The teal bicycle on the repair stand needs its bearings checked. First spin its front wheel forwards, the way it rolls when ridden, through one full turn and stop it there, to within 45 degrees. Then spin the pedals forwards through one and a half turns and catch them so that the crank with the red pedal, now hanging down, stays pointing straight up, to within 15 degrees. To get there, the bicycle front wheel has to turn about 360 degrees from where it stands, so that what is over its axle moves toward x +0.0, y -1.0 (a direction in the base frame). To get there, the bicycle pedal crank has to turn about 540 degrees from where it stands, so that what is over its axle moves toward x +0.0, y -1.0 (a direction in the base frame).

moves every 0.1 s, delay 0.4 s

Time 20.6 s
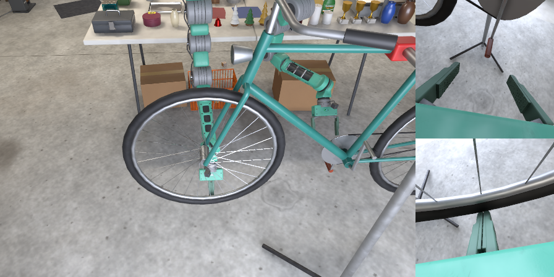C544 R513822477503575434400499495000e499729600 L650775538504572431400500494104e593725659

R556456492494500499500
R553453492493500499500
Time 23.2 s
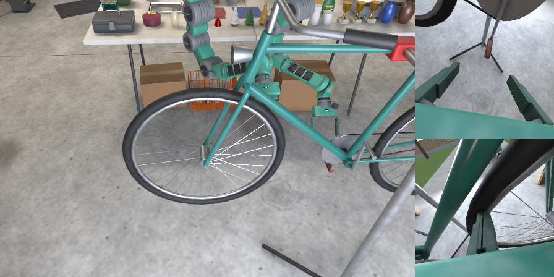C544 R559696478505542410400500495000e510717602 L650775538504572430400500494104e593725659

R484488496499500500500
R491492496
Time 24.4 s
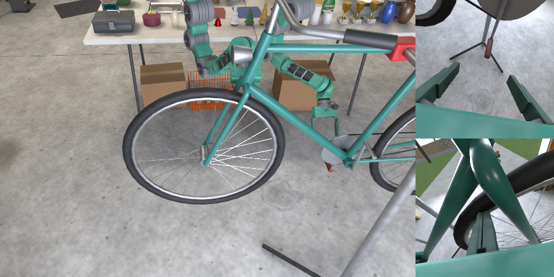C544 R541680478505540408400500495000e506715601 L650777534504572431400500494104e595726657

R497508547500500500540 L500534458502500500463
R497509547500500500540 L500532461
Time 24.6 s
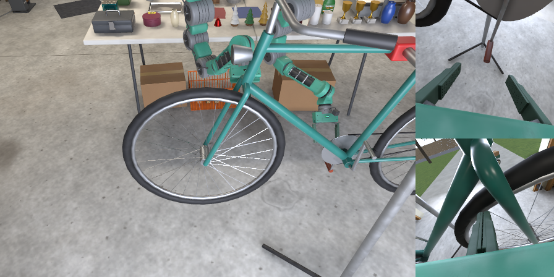C544 R541680481505540408400500495000e506716603 L650781529504572431400500494094e598727655

R498511542500500500540 L501528470501500500500
R498511537501500500533 L501524477501500500500
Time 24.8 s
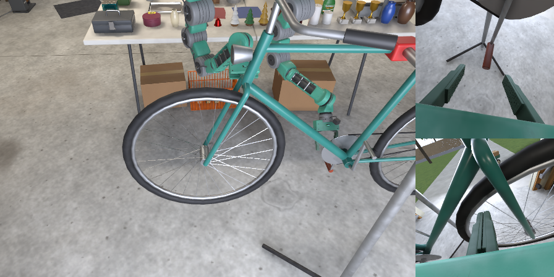C544 R541681490505539408400500495000e504717608 L650787521504574432400500494076e603730648

R499509527 L501517486
R499506519 L500510491
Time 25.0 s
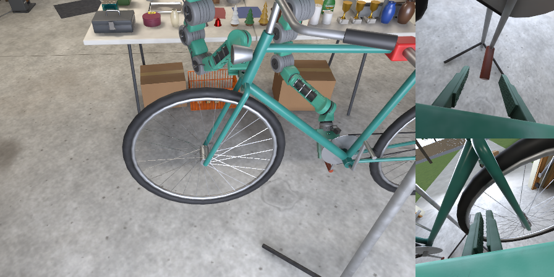C544 R540682499505539408400500495012e500719615 L651794512504574433400500494059e608732641

R500503510 L500504496
hold
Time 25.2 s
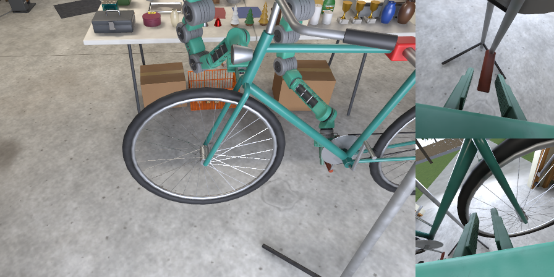C544 R540684507505539408400500495030e496721622 L651799507504575434400500495044e611733635

hold
L501500500500500500467
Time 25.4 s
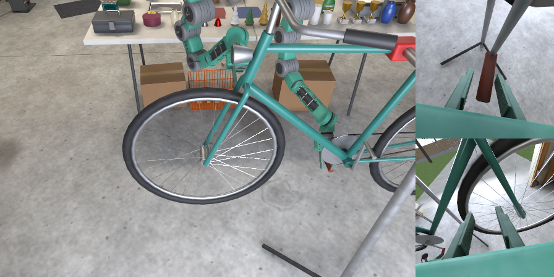C544 R540686512505540408400500495050e492721628 L651802504504575434400500495044e613733631

hold
L500500500
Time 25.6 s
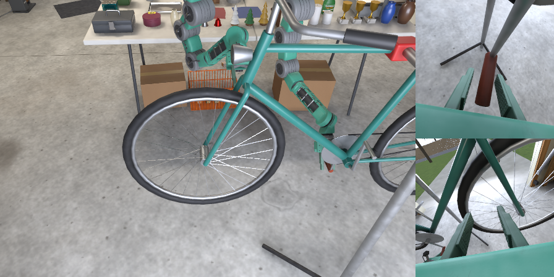C544 R540686513505540408400500495050e491721629 L651803504504575434400500495044e613734630

hold
hold
hold
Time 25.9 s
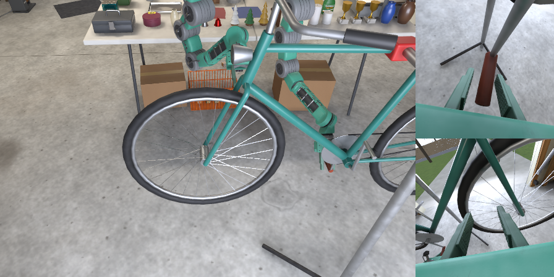C544 R540686513505540408400500495050e491721629 L651803504504575434400500495044e613734630

hold
hold
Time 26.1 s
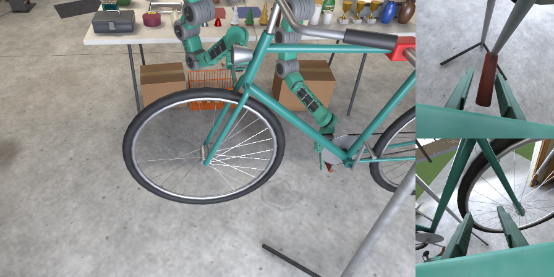C544 R540686513505540408400500495050e491721629 L651803504504575434400500495044e613734630

hold
hold
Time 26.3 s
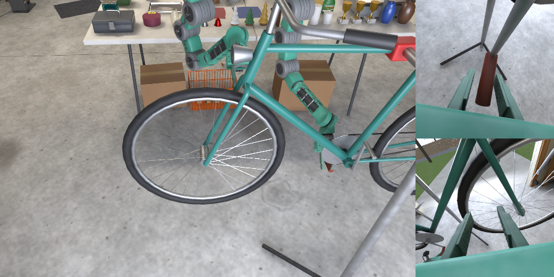C544 R540686513505540408400500495050e491721629 L651803504504575434400500495036e613734630

hold
hold
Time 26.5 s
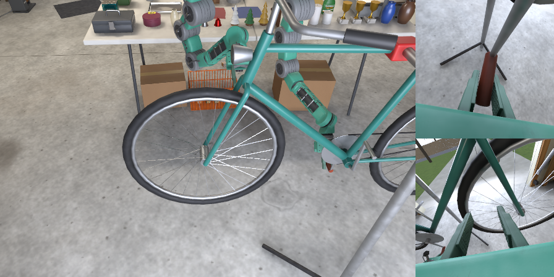C544 R540686513505540408400500495050e491721629 L650803504504575434400500495022e613734630

L510499502501500500500
L521498503
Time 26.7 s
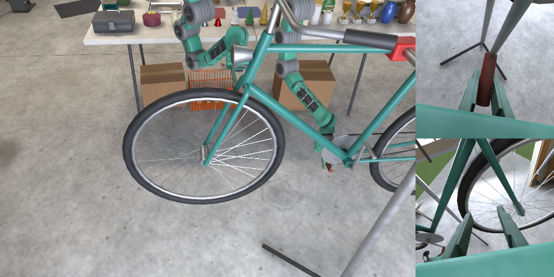C544 R540686513505540408400500495050e491721629 L650803504504575434400500495022e613734630

L538495504
L554488504
L568475505499500500500
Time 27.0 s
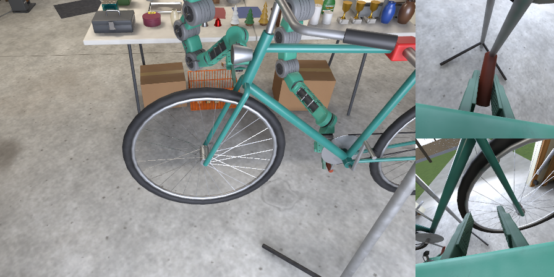C544 R539686513505540408400500495050e491721629 L651803504503575434400500495022e613734630

R505501501 L575460505498500500500
L574440504497500500500
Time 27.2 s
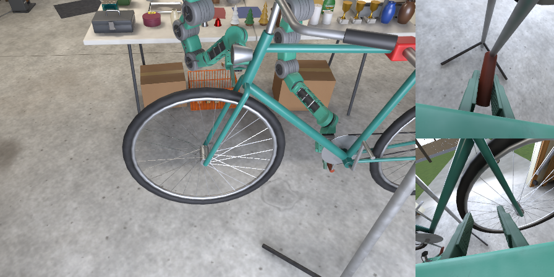C544 R538686513505540408400500495050e491721629 L654803504503576435400500495022e614733629

L566424503497500500500
L548409502497500500500
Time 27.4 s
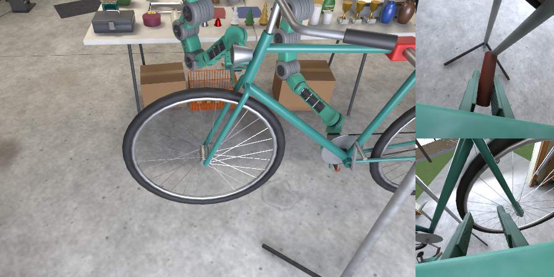C544 R538686513505540408400500495050e491721629 L661802504503576435400500495021e615733627

L528402500496500500500
L503399499496500500500
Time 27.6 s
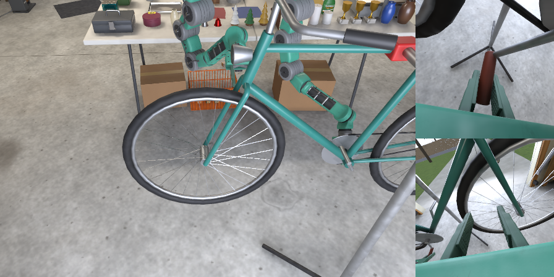C544 R539686513505540408400500495050e491721629 L678791505503575434400500495021e619732622

L481402497496500500500
L458411496496500501500
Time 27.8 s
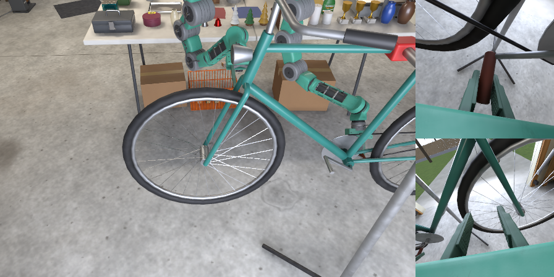C544 R539686513505540408400500495050e491721629 L686780506504574433400500495022e621731621

L438422495496500501500
R498500500 L420441494
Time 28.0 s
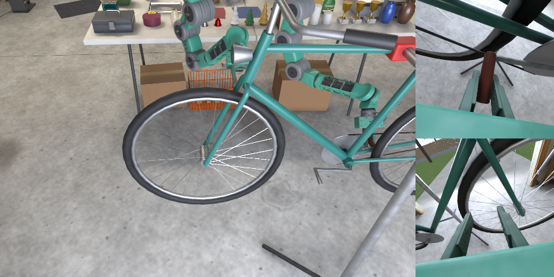C544 R540686513505540408400500495050e491721629 L690757506504572431400501495022e624729618

L406461493498500501500e478501517
L397487493e477505524
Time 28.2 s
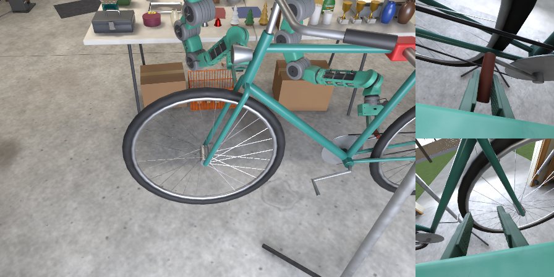C544 R540686513505540408400500495050e491721629 L686744506504571430400501495022e624728618

Re501501499 L394510493e480508528
L400535493501500503500
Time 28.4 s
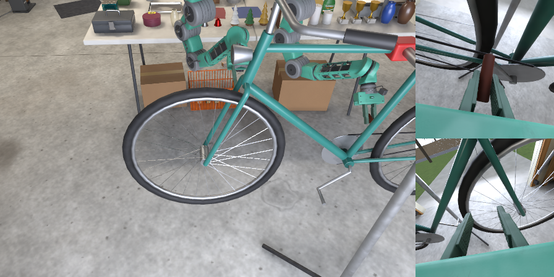C544 R541686513505540408400501495050e491721629 L676729505504570429400501495022e622726619

L409554494
L426572495503500502500
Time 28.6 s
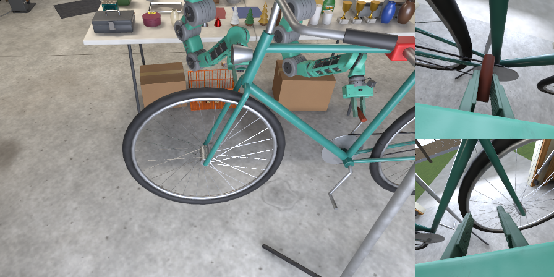C544 R541686513505540408400501495050e492721629 L659721504505569428400502495021e619726621

L443584496503500501500
L465594498504500501500
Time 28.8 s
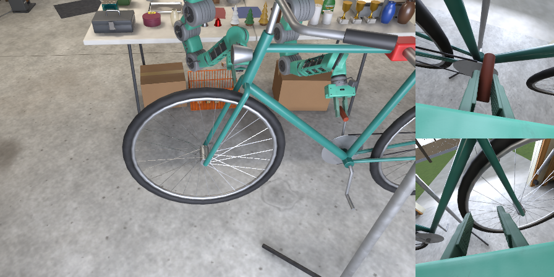C544 R540686513505540408400500495050e492721629 L635724503504569428400501495022e613728629

L485600499503500502500
L509600501504500501500
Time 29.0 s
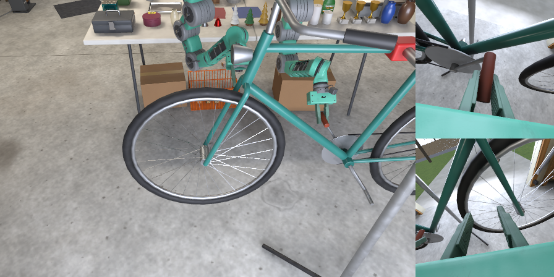C544 R539686514505540408400500495050e492721629 L623732502504569428400501495021e613728632

L530597502504500501500
L553584503503500500500
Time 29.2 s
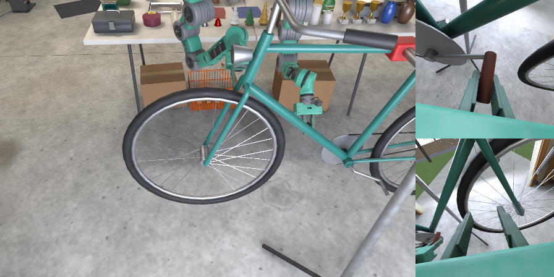C544 R539686514505540408400500495050e492721629 L613748502504571430400501495022e613729636

L571570504502500501500
L588550504502500501500
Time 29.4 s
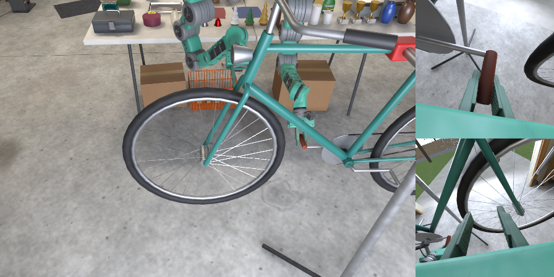C544 R539686514505540408400500495050e492721629 L611766502504572431400501495022e613731639

L600530505
L606504504
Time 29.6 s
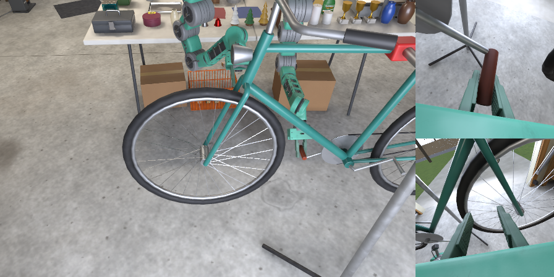C544 R539686513505540408400500495050e492722629 L618788502504574433400501495022e612733638

L606482504
L597459503498500500500
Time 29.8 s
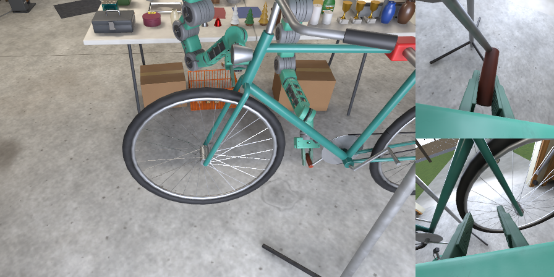C544 R538686513505540408400500495050e492722629 L628798503504575434400500495022e612733637

L585443503
L567427501497500500500
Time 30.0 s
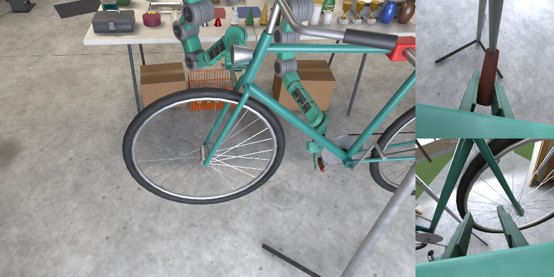C544 R539686513505540408400500495050e492722629 L646804504503576435400500495022e612734633

L550416501497500500500
L529406499496500500500
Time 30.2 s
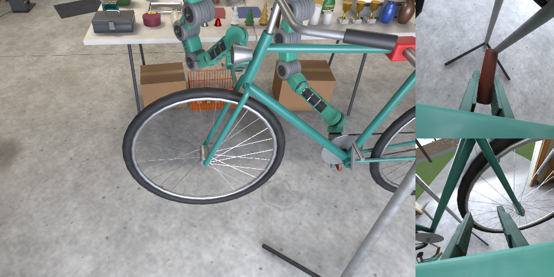C544 R540686513505540408400500495050e492721628 L665801505503576435400500495022e615734627

L510401498496500500500
L485402497496500500500
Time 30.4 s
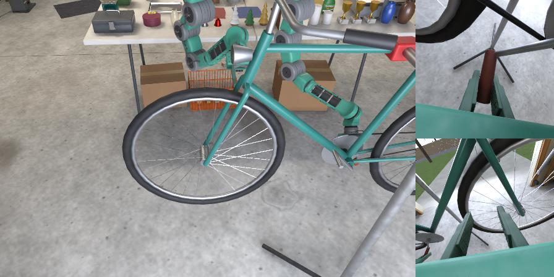C544 R540686513505540408400500495050e492721629 L681789506503575433400500495022e619733623

L465409496496500500500
L448424495
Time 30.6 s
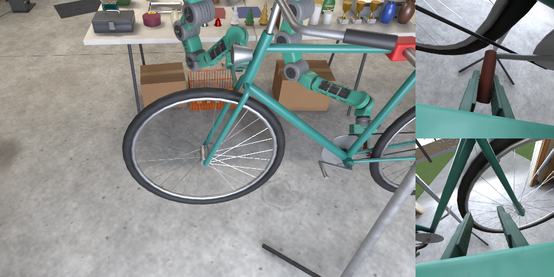C544 R539686513505540408400500495050e492721629 L689773506503573432400500495021e623731620

L437440494497500501500
L435460495
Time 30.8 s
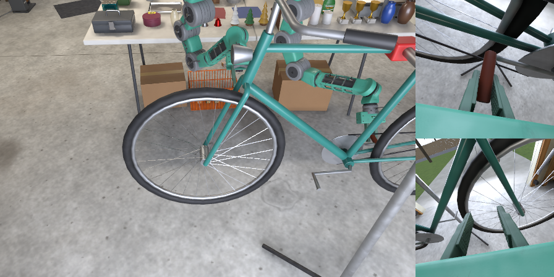C544 R540686513505540408400500495050e492721629 L690755506503572430400500495022e624729618

L439476495
L448489496
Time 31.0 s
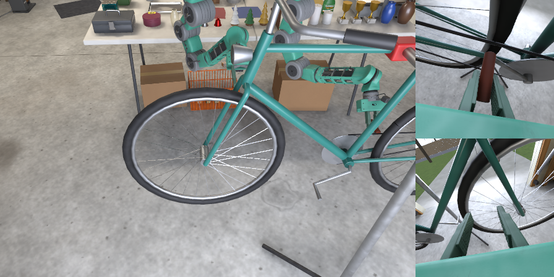C544 R540686513505540408400500495050e492721628 L683738506504570429400501495022e624727618

L460496496
L473500497
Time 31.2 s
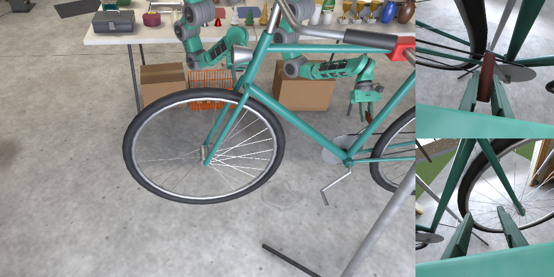C544 R540686513505540408400500495050e492721628 L671727505505569428400502495022e621726619

L483501497
hold
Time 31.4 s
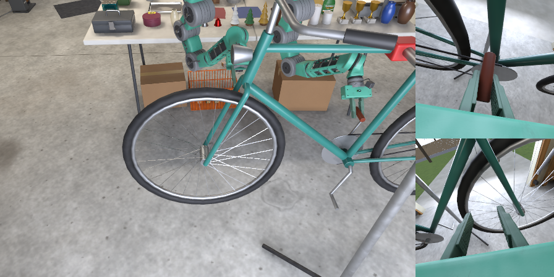C544 R539686513505540408400500495050e492721629 L658722504504569427400501495022e617726623

L496501498
hold
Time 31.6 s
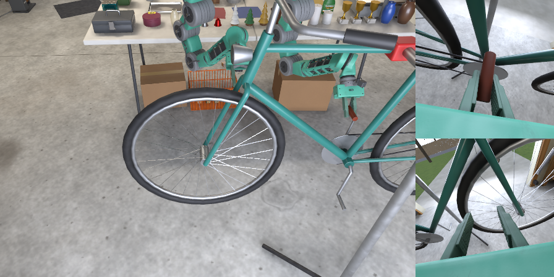C544 R539686513505540408400500495050e492721629 L653722504505569428400501495022e616726623

hold
L498501499499500501526
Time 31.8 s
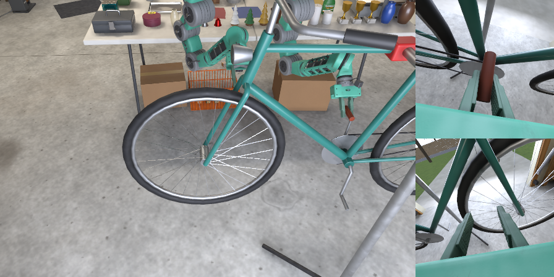C544 R540686513505540408400500495050e492721629 L650722504504569428400501495022e616726624

hold
L498501500
L498501503
L497501510
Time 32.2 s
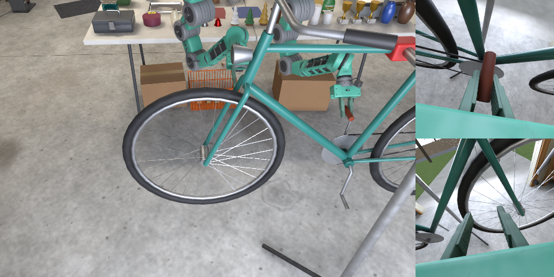C544 R540686513505540408400500495050e492721629 L650722504504569428400501495022e615726625

L498501519
L498499533
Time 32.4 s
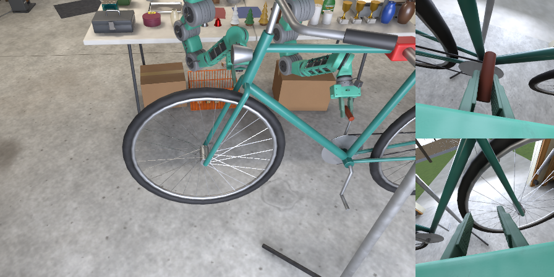C544 R540686513505540408400500495050e492721629 L650722504504569427400501495022e615726625

L498497546
L497495554
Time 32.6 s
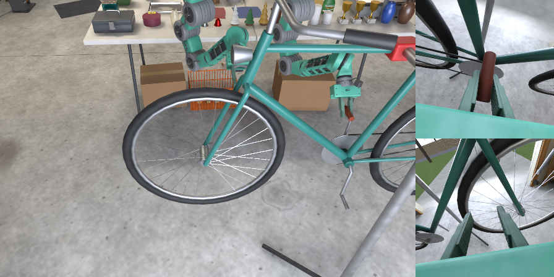C544 R540686513505540408400500495050e492721629 L650722504504568427400501495024e615726625

L496493555
L497492548
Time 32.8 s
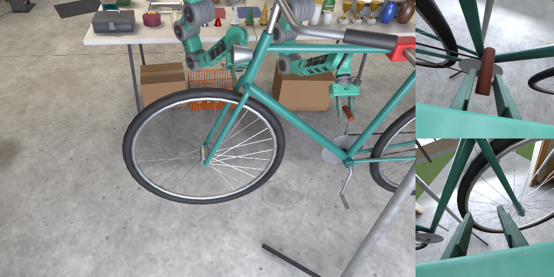C544 R539686513505540408400500495050e492721629 L650722507504568427400500495041e614726628

L498492539
L499494526
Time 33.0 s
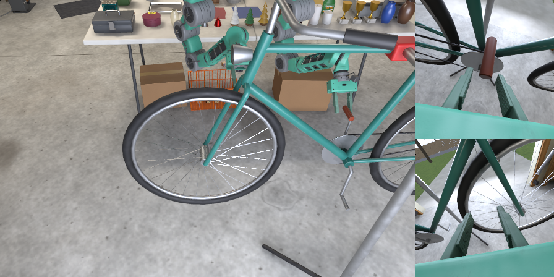C544 R540686513505540408400500495050e492721629 L649721515504568427400500495048e611726635

L499496516
hold
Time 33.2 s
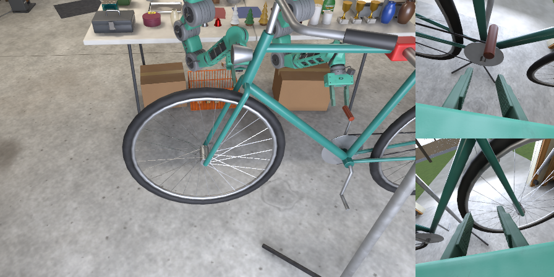C544 R540686513505540408400500495050e492721629 L648719528504568427400500495048e603724646

hold
hold
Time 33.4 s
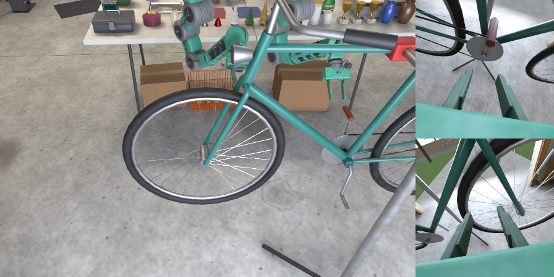C544 R540686513505540408400500495050e492721629 L648718534504568427400500495048e601723648

L500500500
hold
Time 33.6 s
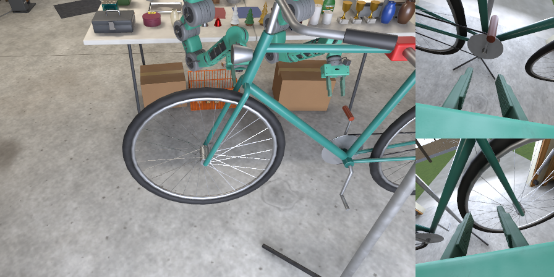C544 R540686513505540408400500495050e492721629 L648717538504568427400500495048e599722651

hold
hold
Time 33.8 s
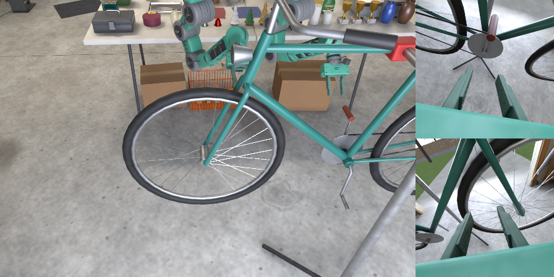C544 R540686513505540408400500495050e492721629 L648717538504568427400500495048e599722651

hold
hold
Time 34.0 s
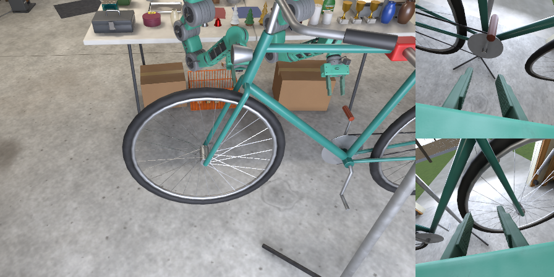C544 R540686513505540408400500495050e492721629 L648717538504568427400500495048e599722651

hold
hold
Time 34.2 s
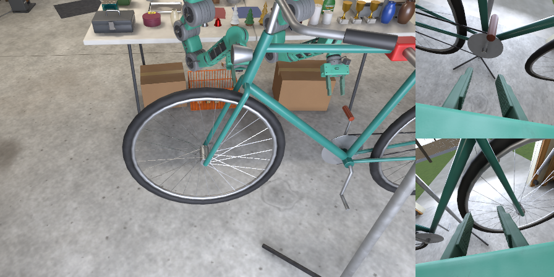C544 R540686513505540408400500495050e492721629 L648717538504568427400500495048e599722651

hold
hold
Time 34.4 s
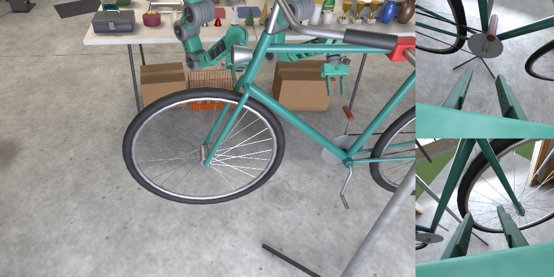C544 R540686513505540408400500495050e492721629 L648717538504568427400500495048e599722651

done
